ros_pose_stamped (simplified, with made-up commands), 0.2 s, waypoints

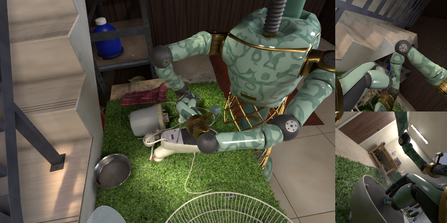R 288 -112 100, 36 36 -86, 37 79 48, 6, tips 13 31 103, 18 50 105, 4 50 105. L 298 -140 296, -95 -28 -10, -28 96 -7, 0, tips 30 -57 88, 16 -31 53, 5 -32 51. Camera 730 144 740, -52 -48 -71, -60 79 -10
right_pose: {position: {x: 0.2877, y: -0.1119, z: 0.1000}, orientation: {x: 0.232, y: 0.937, z: 0.224, w: 0.137}}
right_gripper: {position: 0.0058}
right_thumb: {thumb_x: 0.0134, thumb_y: 0.0314, thumb_z: 0.1028}
right_index: {index_x: 0.0177, index_y: 0.0495, index_z: 0.1051}
right_middle: {middle_x: 0.0036, middle_y: 0.0499, middle_z: 0.1052}
left_pose: {position: {x: 0.2978, y: -0.1396, z: 0.2956}, orientation: {x: 0.080, y: -0.738, z: 0.119, w: 0.659}}
left_gripper: {position: 0.0000}
left_thumb: {thumb_x: 0.0298, thumb_y: -0.0567, thumb_z: 0.0879}
left_index: {index_x: 0.0156, index_y: -0.0314, index_z: 0.0534}
left_middle: {middle_x: 0.0045, middle_y: -0.0315, middle_z: 0.0508}

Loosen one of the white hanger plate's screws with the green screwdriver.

right_pose: {position: {x: 0.2886, y: -0.1132, z: 0.0944}, orientation: {x: 0.232, y: 0.937, z: 0.222, w: 0.138}}
right_gripper: {position: 0.0275}
right_thumb: {thumb_x: 0.0114, thumb_y: 0.0104, thumb_z: 0.1068}
right_index: {index_x: 0.0177, index_y: 0.0487, index_z: 0.1050}
right_middle: {middle_x: 0.0036, middle_y: 0.0501, middle_z: 0.1053}
left_pose: {position: {x: 0.2985, y: -0.1417, z: 0.2955}, orientation: {x: 0.094, y: -0.736, z: 0.137, w: 0.656}}
left_thumb: {thumb_x: 0.0281, thumb_y: -0.0612, thumb_z: 0.0849}
left_index: {index_x: 0.0163, index_y: -0.0344, index_z: 0.0488}
left_middle: {middle_x: 0.0046, middle_y: -0.0340, middle_z: 0.0471}
